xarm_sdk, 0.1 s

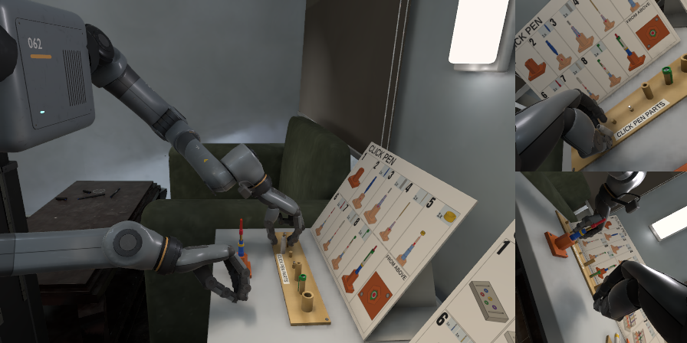R 468 -121 52, 56 -14 -82, 74 52 42, 0, tips 17 41 123, 24 52 124, 6 50 124, -13 51 121. L 571 103 47, 0 -1 -100, -100 -8 0, 24, tips 17 -26 124, 25 -67 125, 6 -67 124, -13 -40 67. Base. Camera 503 -678 466, 0 95 -30, 100 1 3
right.set_servo_cartesian([468.4, -120.9, 51.9, 152.9, 23.1, 113.8])
right.set_gripper_position(0)
right.move_thumb(16.6, 40.5, 122.9)
right.move_index(23.9, 51.9, 124.5)
right.move_middle(5.6, 50.2, 124.1)
right.move_ring(-12.9, 51.2, 121.2)
left.set_servo_cartesian([571.2, 103.2, 47.4, -180.0, -0.4, -85.4])
left.set_gripper_position(212)
left.move_thumb(17.2, -26.4, 123.6)
left.move_index(25.3, -66.7, 124.5)
left.move_middle(5.6, -67.1, 124.2)
left.move_ring(-13.1, -40.0, 67.0)
base.move(0.0, 0.0, 0.0)

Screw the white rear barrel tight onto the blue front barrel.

right.set_servo_cartesian([468.5, -120.9, 51.8, 152.9, 23.1, 113.8])
right.move_thumb(16.6, 43.4, 122.6)
right.move_index(23.9, 48.8, 123.7)
right.move_middle(5.6, 50.2, 123.4)
right.move_ring(-13.5, 51.9, 121.2)
left.set_servo_cartesian([571.4, 103.2, 47.5, -180.0, -0.3, -85.4])
left.set_gripper_position(154)
left.move_thumb(17.2, -31.4, 123.6)
left.move_index(25.3, -61.7, 124.5)
left.move_middle(5.6, -63.1, 124.2)
left.move_ring(-13.1, -40.0, 67.1)
